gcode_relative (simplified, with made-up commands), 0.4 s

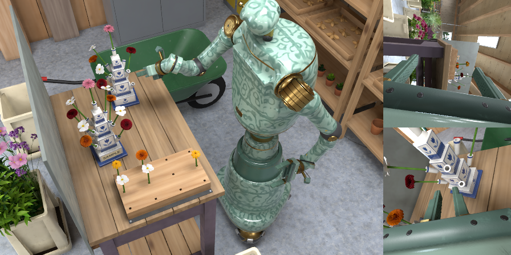R 500 -329 1098, 59 -61 -54, -81 -43 -40, 22. L 80 264 783, 97 15 17, -15 -13 98, 110. Base. Camera 812 1092 2330, -24 -62 -75, -92 39 -3

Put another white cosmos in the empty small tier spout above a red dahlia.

T1 G91 G1 X2.5 Y19.5 Z1.8 A0.5 B0.4 C0.1 S22.3
